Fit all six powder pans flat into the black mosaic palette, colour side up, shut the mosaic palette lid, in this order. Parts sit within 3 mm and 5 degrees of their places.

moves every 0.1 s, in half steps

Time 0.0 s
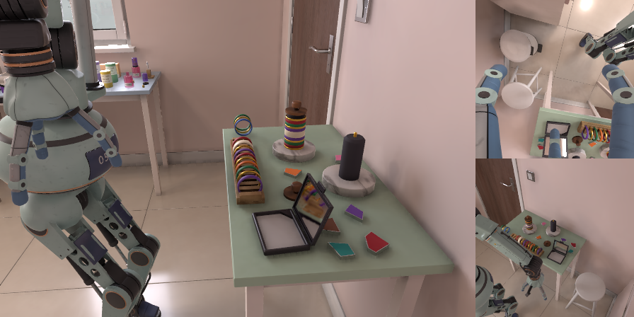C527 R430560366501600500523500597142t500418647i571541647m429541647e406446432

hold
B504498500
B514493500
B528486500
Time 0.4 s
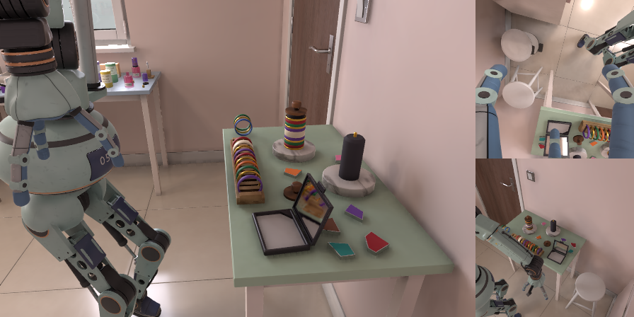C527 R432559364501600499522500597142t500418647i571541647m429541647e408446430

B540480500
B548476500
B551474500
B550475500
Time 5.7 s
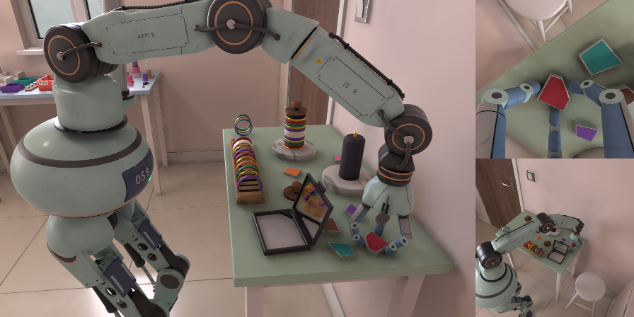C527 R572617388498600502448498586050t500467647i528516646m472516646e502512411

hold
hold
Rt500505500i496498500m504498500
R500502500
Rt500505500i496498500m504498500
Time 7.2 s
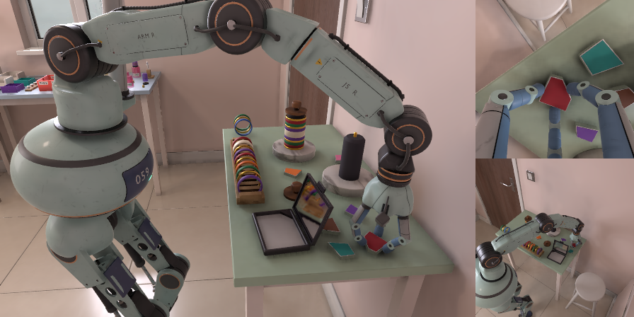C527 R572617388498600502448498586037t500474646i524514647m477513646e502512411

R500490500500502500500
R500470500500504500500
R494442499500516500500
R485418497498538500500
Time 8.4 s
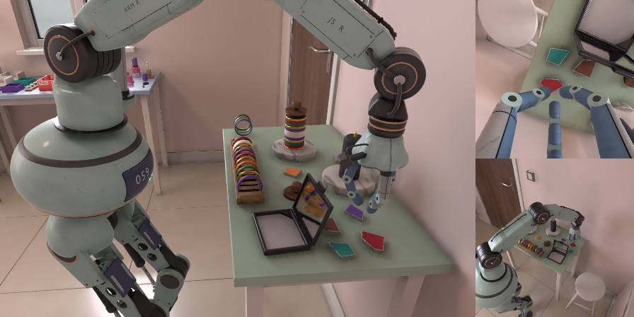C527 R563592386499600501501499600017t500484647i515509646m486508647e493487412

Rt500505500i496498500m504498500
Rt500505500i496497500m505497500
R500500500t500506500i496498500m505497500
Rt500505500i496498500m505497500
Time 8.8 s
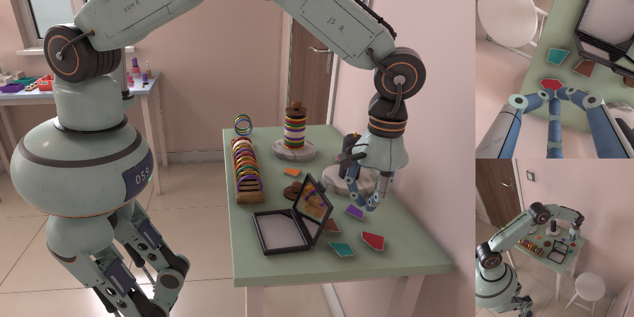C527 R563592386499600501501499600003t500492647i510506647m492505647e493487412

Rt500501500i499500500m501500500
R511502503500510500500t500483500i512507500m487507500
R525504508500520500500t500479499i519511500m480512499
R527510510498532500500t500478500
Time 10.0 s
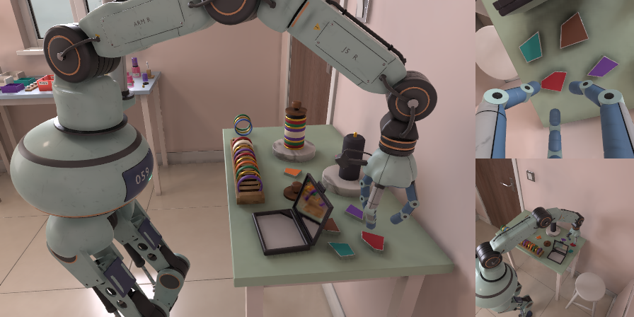C527 R571603389497600500572502569048t500467647i528516647m472516646e499500413

R502530501498546500500
R502530501498534500500
R500530500500522500500
R500522500500510500500
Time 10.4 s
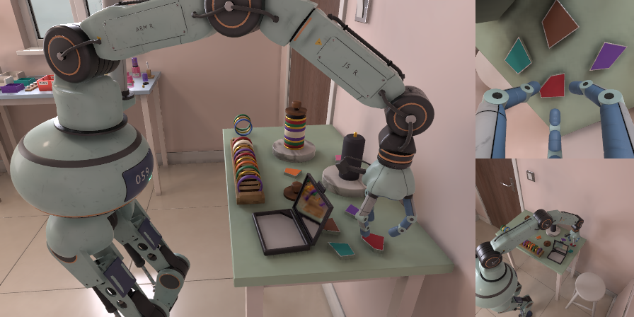C527 R571610389497600500586503551048t500467647i528516647m472516646e501505413

R500510500
hold
hold
R502516500500500498500
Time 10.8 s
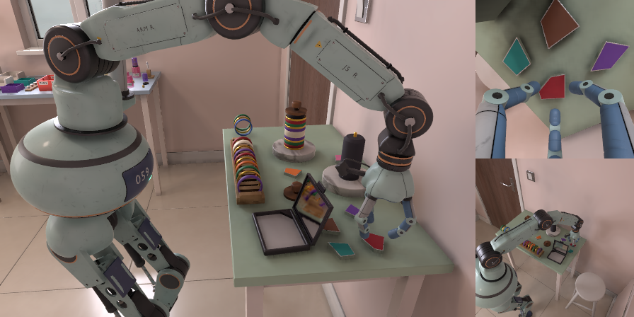C527 R571611389497600500586502551048t500467647i528516647m472516647e501506413

R502532500
R500534500
R500524500
R500514500
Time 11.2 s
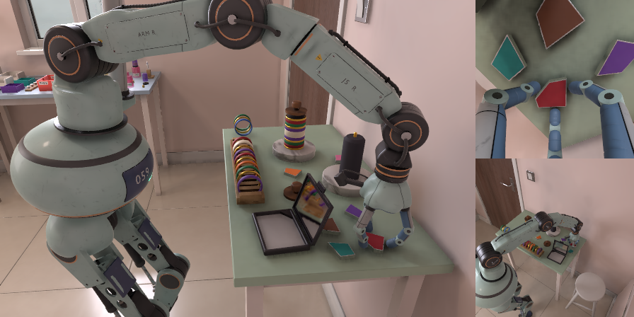C527 R572617389498600500586502551048t500467647i528516647m472516646e502510413

hold
hold
Rt500505500i495497500m504498500
hold
Rt500505500m504497500
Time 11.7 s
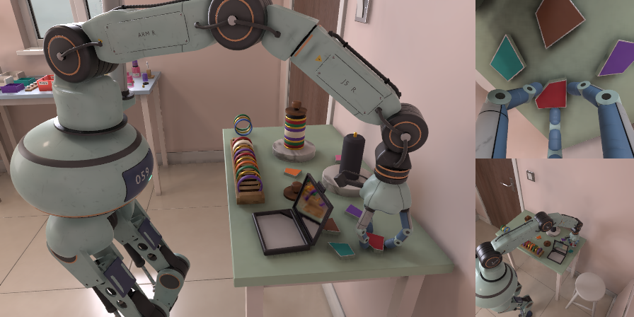C527 R572617389498600500586502551041t500471647i524514647m475515646e502511413

Rt500505500i495497500m504497500
Rt500501500i499499500m501499500
Rt500504499i495497498m504498499
Rt500505498i493496497m506496498
hold
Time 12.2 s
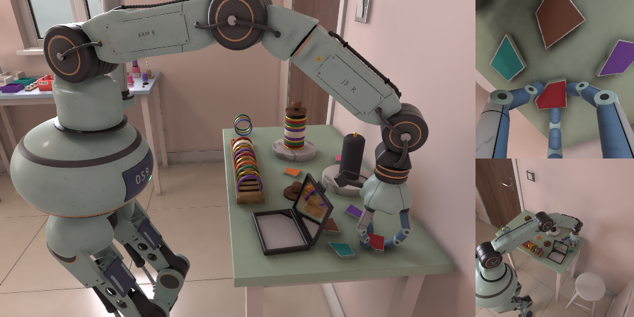C527 R572617389498600500586502551038t500473647i522513647m477514647e502511413

Rt500507498i493496498m507496498
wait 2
R500480500500504500500t500506498
R498456500500512500500
R489430498500536500500
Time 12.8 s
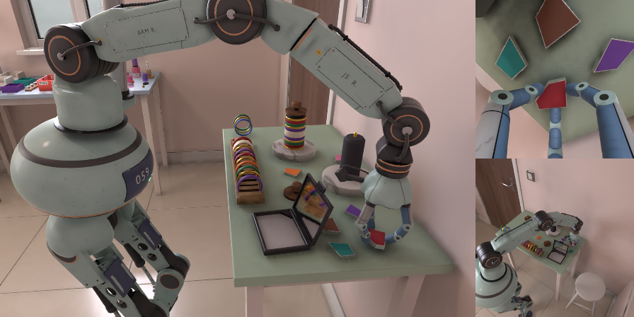C527 R571613389498600500588502547037t500473647i522514647m477514647e501507413

R481414496500560500500
R470414495500574498500
R459424493498582499500i493495497m505495497
R449438492498582500500
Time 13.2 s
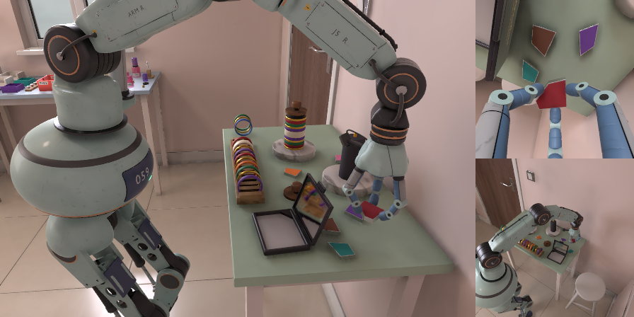C527 R565595388500600500600500496037t500473647i522514647m477514647e495489413

R438446492500584500500
R434458497500584500500
R431468502500586500500
R430480509500586500500
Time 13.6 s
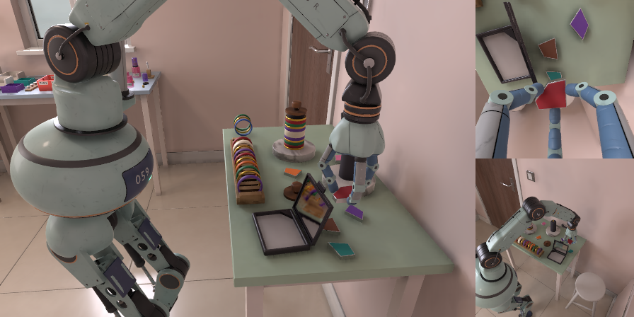C527 R551585388500600500578500437037t500473647i522513647m477514646e485473414

R431488514502586500500
R432496525502586501500
R434504532502586501500i494495498
R438520544500586500500
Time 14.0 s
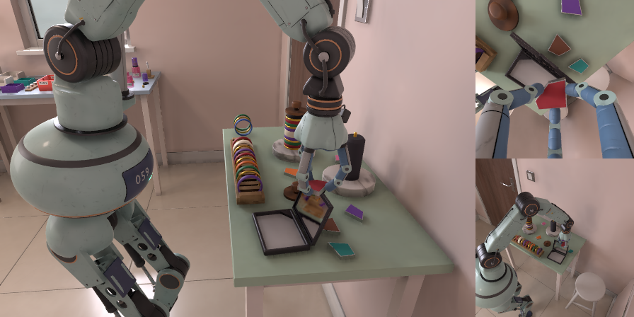C527 R536584393501600501523501403037t500473647i522513647m477514646e477463417

R444538550500584500500
R456556550502582501500
R468570545502578501500
R477576534502564500500
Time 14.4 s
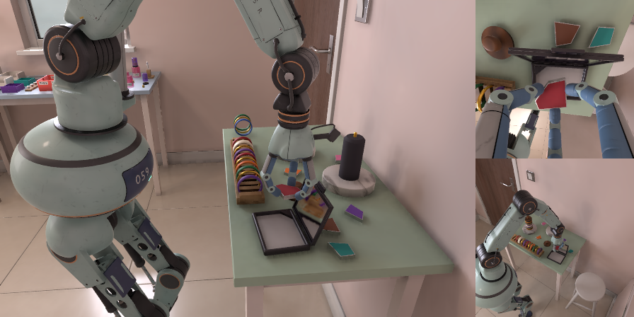C527 R526596403502600501463502407037t500473647i522513647m477514646e478463420

R485574524500546500500
R493558512500526500500
R499540504
R500518500
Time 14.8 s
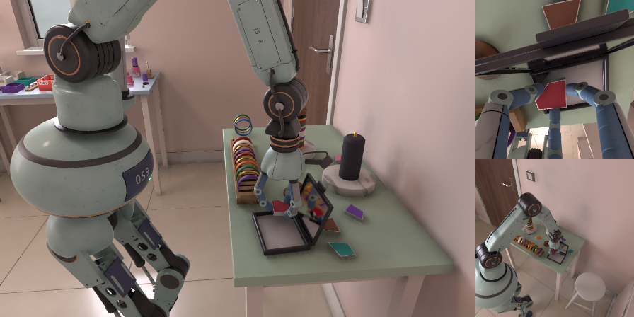C527 R524609406502600501442502418037t500473647i522513647m477514646e484470419

R500504500
hold
hold
R504514499501502498500i495494498m505495499
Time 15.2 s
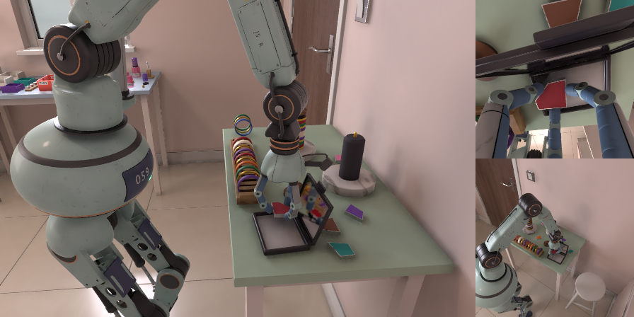C527 R524610406502600501443502418037t500473647i522513647m477514646e485471419

R507528496501504496500
R505522497500504498500
R502510500
R500504500
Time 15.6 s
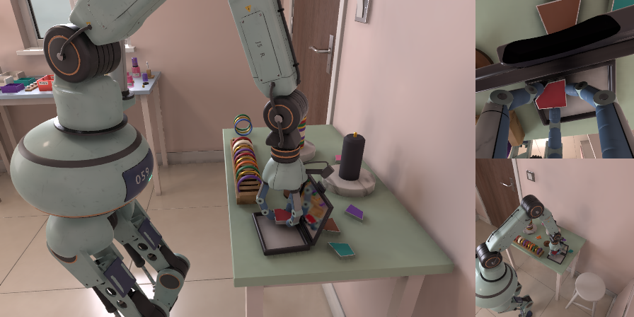C527 R525614406504600501441503420037t500473647i523512647m477514647e487474418

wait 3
Rt500503499i497498499m502498499
Rt500501500i499500500m501500500
Rt500498500i502501500m498501500
Rt500496500i503502500m497502500
hold
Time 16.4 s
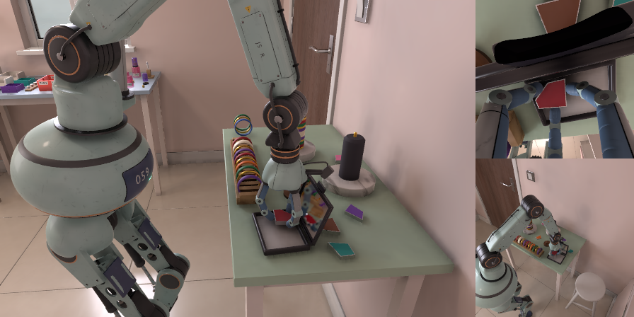C527 R525614406504600501441503420041t500471647i524514647m476515647e487474418

Rt500499500i503501500m498501500
Ri501501500m499500500
hold
hold
Ri500500499
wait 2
R498480499500494500500t500490500i509505500m491505500
